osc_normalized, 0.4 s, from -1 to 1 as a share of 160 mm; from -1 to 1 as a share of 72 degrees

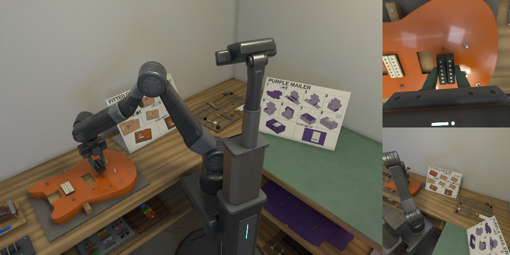R 301 472 974, 0 0 -100, 26 -96 0, 37. Base. Camera -783 451 1869, 75 -31 -59, -40 -91 -4

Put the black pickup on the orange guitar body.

[-0.078, 0.330, -0.143, -0.002, 0.000, 0.003, 0.50, 0.000, 0.000, 0.000]
